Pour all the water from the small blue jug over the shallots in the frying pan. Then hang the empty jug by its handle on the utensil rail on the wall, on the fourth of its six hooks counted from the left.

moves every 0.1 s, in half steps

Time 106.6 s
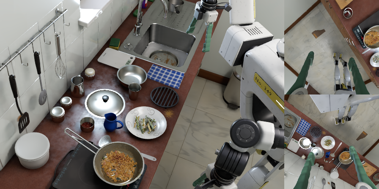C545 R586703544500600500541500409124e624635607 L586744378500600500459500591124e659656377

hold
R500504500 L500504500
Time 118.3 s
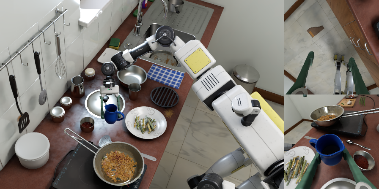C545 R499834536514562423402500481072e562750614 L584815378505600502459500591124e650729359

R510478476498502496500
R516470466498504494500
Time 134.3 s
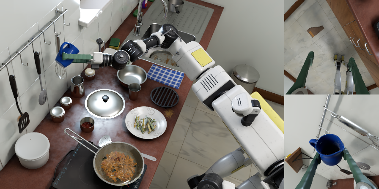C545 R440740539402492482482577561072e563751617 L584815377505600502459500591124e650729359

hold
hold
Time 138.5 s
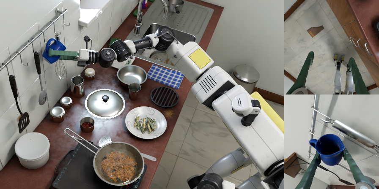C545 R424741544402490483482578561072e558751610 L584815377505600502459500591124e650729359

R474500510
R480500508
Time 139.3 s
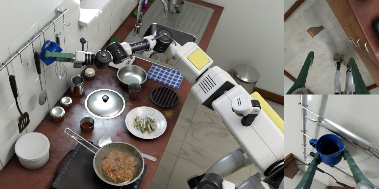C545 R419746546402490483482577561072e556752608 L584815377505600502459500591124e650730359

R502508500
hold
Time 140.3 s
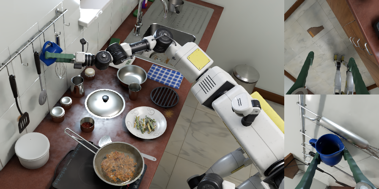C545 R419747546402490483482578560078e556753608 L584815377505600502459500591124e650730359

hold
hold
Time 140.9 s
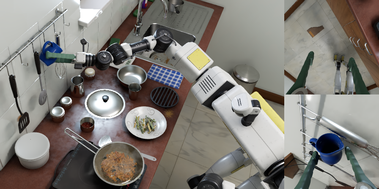C545 R420747546402490483482578560096e556753609 L584815377505600502459500591124e650730359

R524502506
R534502506
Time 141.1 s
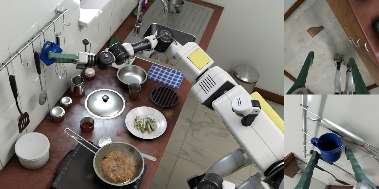C545 R423747546402490483482578560096e558753611 L584815377505600502459500591124e650730359

R544504508
R550504508e522514538
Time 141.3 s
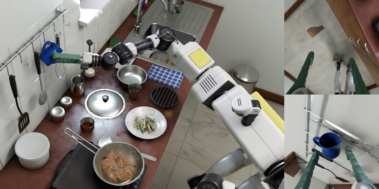C545 R427748547402490483482578560096e560754614 L584815377505600502459500591124e650730359

R556504503e524518540
R562504499
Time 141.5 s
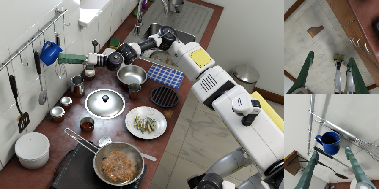C545 R435749547402490483482578560096e563756619 L584815377505600502459500591124e650729359

R570504495
R574504491
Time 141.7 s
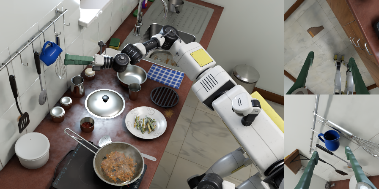C545 R443749547402490483482578560096e566757623 L584815377505600502459500591124e650729359

R570502489
R560500489
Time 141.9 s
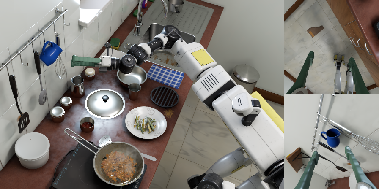C545 R449749546402490483482578560096e568759626 L584815377505600502459500591124e650729359

R542502492
R526500494
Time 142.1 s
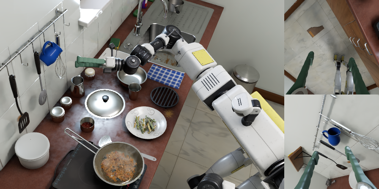C545 R455749545402490483482578560096e570759628 L584815377505600502459500591124e650729359

R510502498
hold
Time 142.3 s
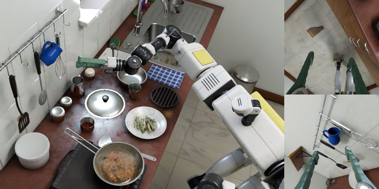C545 R455749545402490484482578560096e570760628 L584815377505600502459500591124e650729359

hold
R500500500
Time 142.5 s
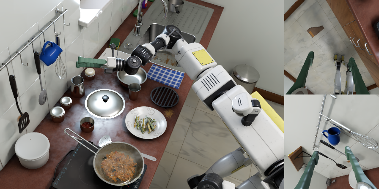C545 R455749545402490483482578560096e570760628 L584815377505600502459500591124e650729359

hold
hold
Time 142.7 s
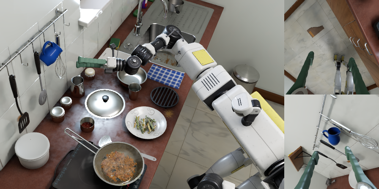C545 R455749545402490483482578560096e570760628 L584815377505600502459500591124e650729359

hold
hold
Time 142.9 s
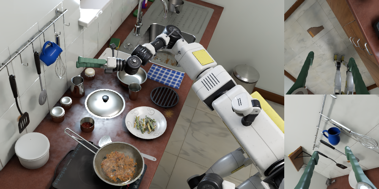C545 R455749545402490483482578560096e570760628 L584815377505600502459500591124e650729359

hold
hold
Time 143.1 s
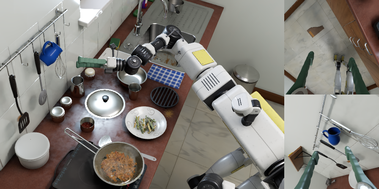C545 R455749545402490483482578560096e570760628 L584815377505600502459500591124e650729359

hold
hold
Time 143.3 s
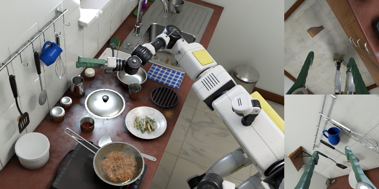C545 R455749545402490483482578560096e570760628 L584815377505600502459500591124e650729359

hold
hold
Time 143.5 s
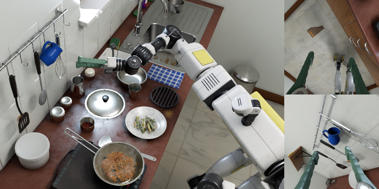C545 R455749545402490483482578560096e570760628 L584815377505600502459500591124e650729359

hold
hold
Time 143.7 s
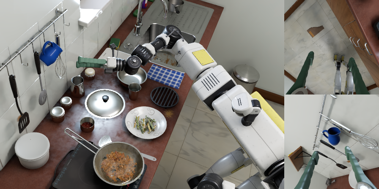C545 R455749545402490483482578560096e570760628 L584815377505600502459500591124e650729359

hold
hold
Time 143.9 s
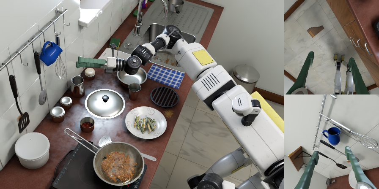C545 R455749545402490483482578560096e570760628 L584815377505600502459500591124e650729359

hold
hold
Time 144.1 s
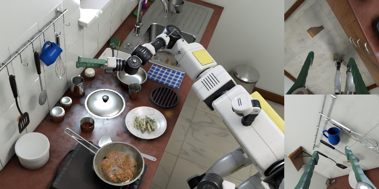C545 R455749545402490483482578560096e570760628 L584815377505600502459500591124e650729359

hold
hold
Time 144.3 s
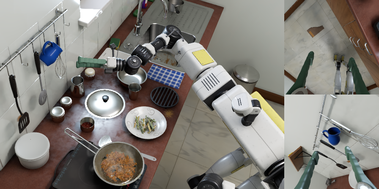C545 R455749545402490483482578560096e570760628 L584815377505600502459500591124e650729359

hold
hold
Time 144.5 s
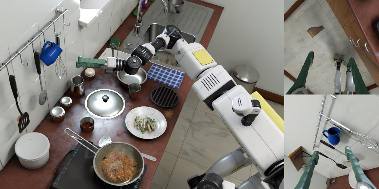C545 R455749545402490483482578560096e570760628 L584815377505600502459500591124e650729359

hold
hold
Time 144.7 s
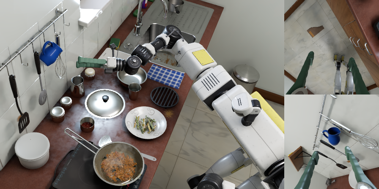C545 R455749545402490483482578560096e570760628 L584815377505600502459500591124e650729359

hold
hold
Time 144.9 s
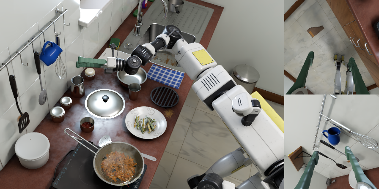C545 R455749545402490483482578560096e570760628 L584815377505600502459500591124e650729359

hold
hold
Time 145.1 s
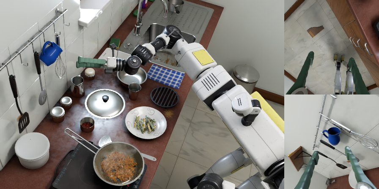C545 R455749545402490483482578560096e570760628 L584815377505600502459500591124e650729359

hold
hold
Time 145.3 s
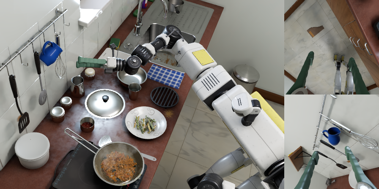C545 R455749545402490483482578560096e570760628 L584815377505600502459500591124e650729359

hold
hold
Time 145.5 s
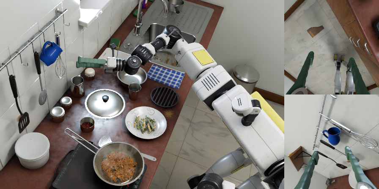C545 R455749545402490483482578560096e570760628 L584815377505600502459500591124e650729359

hold
hold
